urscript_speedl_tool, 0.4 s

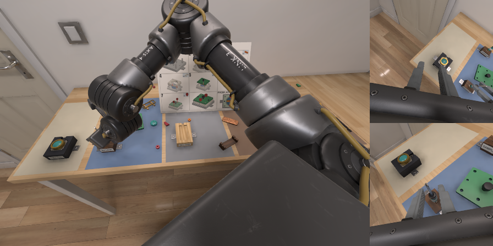R -299 401 302, -68 66 32, 42 0 91, 28. L -485 234 156, -39 73 56, 82 -1 58, 30. Base. Head -35 48. Camera 490, 0 75 66, 100 0 0

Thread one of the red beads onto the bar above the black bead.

speedl(in_tool([-0.020, 0.004, -0.054, -0.06, 0.03, 0.07]), a=5) # right
rq_move(188) # right
speedl(in_tool([0.000, 0.000, 0.000, 0.00, 0.00, 0.00]), a=5) # left
rq_move(186) # left
set_base([0.000, 0.000, 0.000])
set_head([0.00, 0.00])
